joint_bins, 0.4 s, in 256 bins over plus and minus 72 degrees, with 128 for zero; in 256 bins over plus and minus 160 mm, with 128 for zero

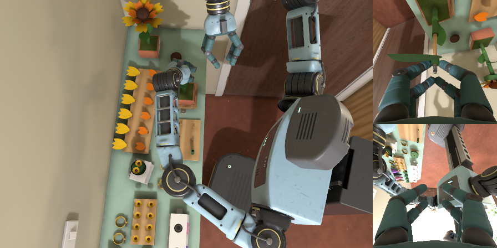R joints 142 60 -108 97 -20 104 22, 330 -192 505, -35 54 -76, -86 -52 3, 28, tips 19 -22 131, 19 22 131, -19 22 131, -19 -22 131. L joints 87 -10 -86 59 -74 56 57, 466 -256 254, -5 -66 -75, 100 -8 0, 11, tips 19 14 130, 19 -13 130, -19 -6 128, -19 7 128. Torso joints 732. Base. Camera 288 254 1284, 9 -28 -95, -94 -33 0

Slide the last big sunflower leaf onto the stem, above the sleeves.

128 128 128 128 128 128 128 63 128 128 128 128 128 128 128 128 128 128 128 128 120 128 124 127 125 121 123 0 128 128 128 128 128 128 128 128 128 128 128 128 128 128 128 128
